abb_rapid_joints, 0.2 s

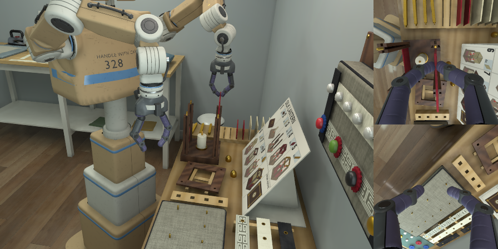R joints 120 13 -131 72 -67 38 73, 480 -238 251, -1 0 -100, 29 96 0, 36, tips 0 -26 146, 0 26 146. L joints 127 8 -129 89 -71 40 13, 400 216 265, -10 17 -98, 85 53 0, 0, tips 0 8 145, 0 -7 146. Torso joints 598. Base. Camera 1013 -745 668, -57 70 -43, 77 64 3
T_ROB_R: MoveAbsJ [120.4,13.0,-131.3,72.2,-66.7,37.9,72.9], vmax, fine, tool0;
T_ROB_R: g_MoveTo 35.7;
T_ROB_R: Set_thumb [0.0,-26.5,145.8];
T_ROB_R: Set_index [0.0,25.8,146.0];
T_ROB_L: MoveAbsJ [127.2,8.0,-129.2,89.4,-71.2,39.9,12.7], vmax, fine, tool0;
T_ROB_L: g_MoveTo 0.0;
T_ROB_L: Set_thumb [0.0,8.1,145.4];
T_ROB_L: Set_index [0.0,-6.9,145.9];
Set_torso [597.7];
Set_base [0.0,0.0,0.0];

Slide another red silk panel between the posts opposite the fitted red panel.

T_ROB_R: g_MoveTo 35.8;
T_ROB_R: Set_thumb [0.0,-27.1,145.8];
T_ROB_R: Set_index [0.0,25.9,146.0];
T_ROB_L: MoveAbsJ [126.7,8.1,-129.2,89.5,-70.9,39.3,13.0], vmax, fine, tool0;
T_ROB_L: Set_thumb [0.0,-3.5,140.2];
T_ROB_L: Set_index [0.0,9.5,137.3];
